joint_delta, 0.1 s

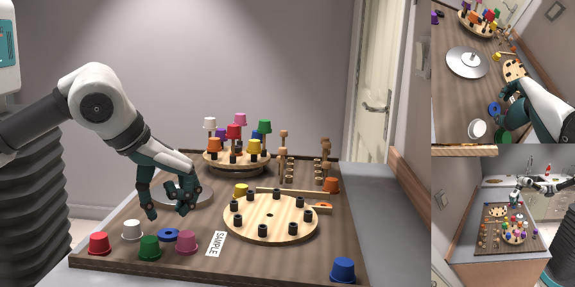R joints 23 42 101 59 -84 -19, 508 -382 57, 0 1 -100, 87 50 0, 35, tips 15 22 124, 24 72 125, 7 71 125, -10 40 66, -22 39 60. Torso joints 365. Base. Camera 606 -1037 350, -3 96 -26, 100 3 0

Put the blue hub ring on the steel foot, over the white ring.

R495496497495508488499t500500500i500500500m500500501r500500500l500500500 B500500500
